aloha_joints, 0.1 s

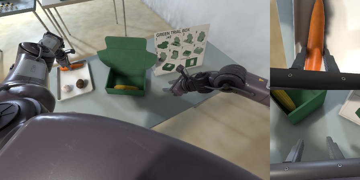R joints 88 54 -101 119 -44 -9 81, 471 -59 948, 29 49 -82, 92 -38 10, 50. L joints 76 51 -126 18 -50 34 28, 489 706 825, 11 14 -98, -75 -64 -17, 36. Torso joints 746. Base. Camera 119 23 1439, 47 16 -87, 32 -95 0
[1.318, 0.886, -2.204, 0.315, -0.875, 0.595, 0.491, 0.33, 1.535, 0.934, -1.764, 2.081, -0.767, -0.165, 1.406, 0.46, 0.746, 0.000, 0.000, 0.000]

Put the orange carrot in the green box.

[1.320, 0.883, -2.210, 0.310, -0.877, 0.603, 0.491, 0.28, 1.535, 0.935, -1.764, 2.081, -0.767, -0.165, 1.406, 0.46, 0.746, 0.000, 0.000, 0.000]
